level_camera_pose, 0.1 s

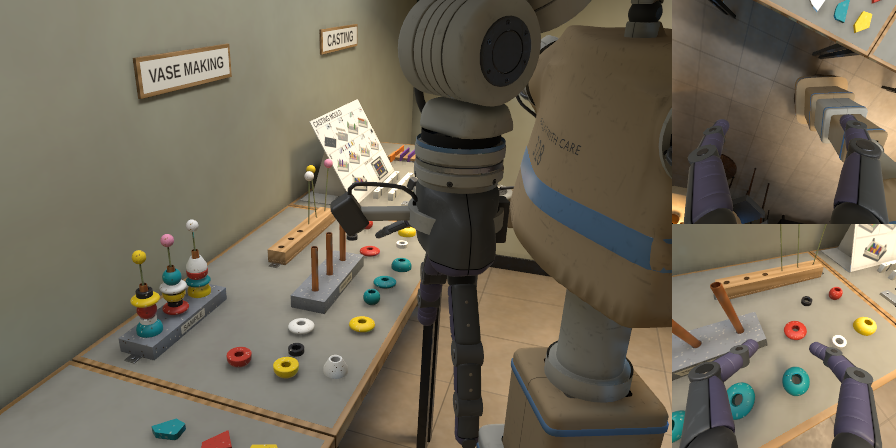R 130 535 1277, -56 57 60, 73 1 68, 60, tips 0 -39 146, 0 38 147. L 83 269 379, 0 100 0, -3 0 100, 126, tips 0 75 146, 0 -74 147. Base. Camera 640, 0 38 93, 100 1 0
R533634569444557560573501568060t500500500i500500500 L521567345500600500497500600126t500500500i500500500 B500500500

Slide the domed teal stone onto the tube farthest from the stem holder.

R539642570449557564579500562060
